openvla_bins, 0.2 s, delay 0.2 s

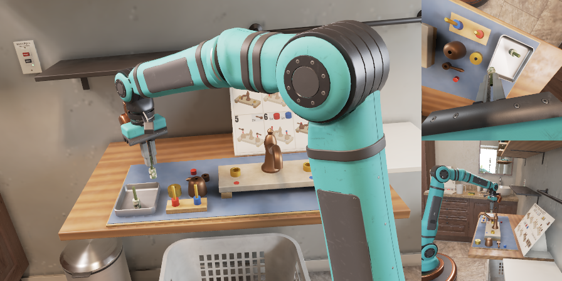R -168 56 1010, 9 89 44, -82 32 -47, 7. Camera 1364, -9 -90 -44

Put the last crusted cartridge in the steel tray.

124 130 128 128 130 129 1
